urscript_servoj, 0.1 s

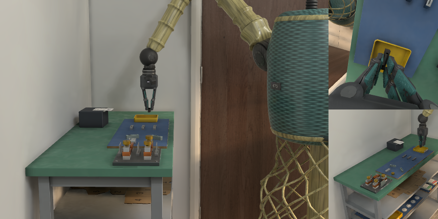R joints 161 37 -26 121 -45 -32 115, 506 -566 81, -1 0 -100, 92 -40 -1, 12. Torso joints 635. Camera 1219 1398 394, -37 -92 -16, -93 37 0
servoj([2.8138, 0.6440, -0.4482, 2.1135, -0.7847, -0.5610, 2.0015])
rq_move(229)
set_torso([0.635])

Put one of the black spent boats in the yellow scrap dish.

servoj([2.7823, 0.6504, -0.4509, 2.1101, -0.7908, -0.5311, 2.0015])
rq_move(237)
